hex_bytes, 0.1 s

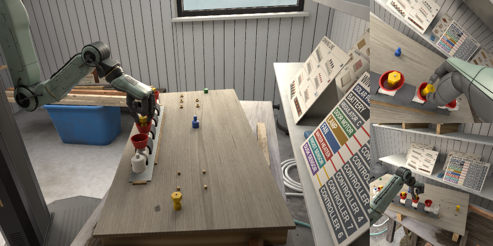R -173 412 900, 0 100 0, 97 0 -25, 8, tips 13 36 149, 25 73 150, 8 54 84, -14 50 74. Base. Camera 1264, -3 44 90, 100 7 0

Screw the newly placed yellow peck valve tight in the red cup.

800800800800800800FFF800800800800800800800800800800800800800800800
